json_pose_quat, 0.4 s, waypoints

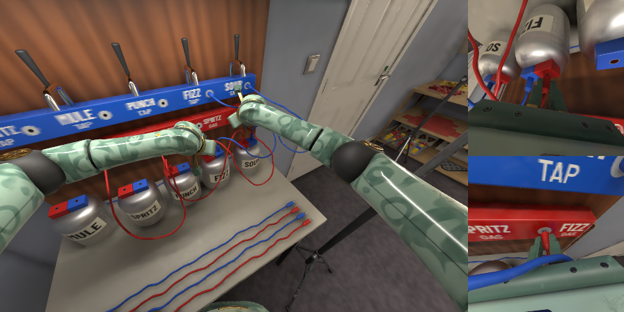R 730 -26 271, 80 19 -57, 44 -83 34, 14. L 595 98 199, 62 -11 -78, 18 98 0, 14. Base. Camera 131 -3 615, 72 -1 -69, -2 -100 0
{"right": {"position": [0.730, -0.026, 0.271], "rotation": [0.044, 0.837, 0.289, 0.463], "gripper": 0.014}, "left": {"position": [0.595, 0.098, 0.199], "rotation": [0.332, 0.085, 0.939, -0.030], "gripper": 0.014}, "base": [0.000, 0.000, 0.000]}

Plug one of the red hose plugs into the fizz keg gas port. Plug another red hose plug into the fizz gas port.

{"right": {"position": [0.747, -0.018, 0.269], "rotation": [0.042, 0.830, 0.290, 0.475], "gripper": 0.000}, "left": {"position": [0.596, 0.099, 0.177], "rotation": [0.321, 0.085, 0.943, -0.032], "gripper": 0.000}}
